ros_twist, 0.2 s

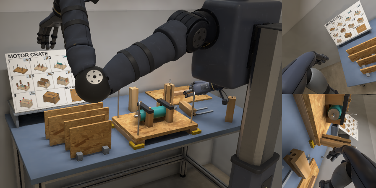R 469 -400 125, 76 -34 -55, 41 91 1, 62, tips 15 8 125, 24 85 125, 6 85 125, -10 40 66, -22 39 60. L 426 446 495, 0 0 -100, -100 0 0, 96, tips 15 12 123, 21 -106 124, 4 -106 125, -13 -107 122, -28 -104 102. Base. Camera -521 986 737, 67 -66 -35, -69 -72 4

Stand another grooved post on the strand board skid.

right_twist: {linear: {x: -0.039, y: 0.000, z: -0.146}, angular: {x: -0.11, y: -0.06, z: 0.04}}
right_gripper: {position: 0.062}
right_thumb: {thumb_x: 0.000, thumb_y: 0.000, thumb_z: 0.000}
right_index: {index_x: 0.000, index_y: 0.000, index_z: 0.000}
right_middle: {middle_x: 0.000, middle_y: 0.000, middle_z: 0.000}
right_ring: {ring_x: 0.000, ring_y: 0.000, ring_z: 0.000}
right_little: {little_x: 0.000, little_y: 0.000, little_z: 0.000}
left_twist: {linear: {x: 0.000, y: 0.000, z: 0.000}, angular: {x: 0.00, y: 0.00, z: 0.00}}
left_gripper: {position: 0.096}
left_thumb: {thumb_x: 0.000, thumb_y: 0.000, thumb_z: 0.000}
left_index: {index_x: 0.000, index_y: 0.000, index_z: 0.000}
left_middle: {middle_x: 0.000, middle_y: 0.000, middle_z: 0.000}
left_ring: {ring_x: 0.000, ring_y: 0.000, ring_z: 0.000}
left_little: {little_x: 0.000, little_y: 0.000, little_z: 0.000}
cmd_vel: {linear: {x: 0.000, y: 0.000}, angular: {z: 0.00}}
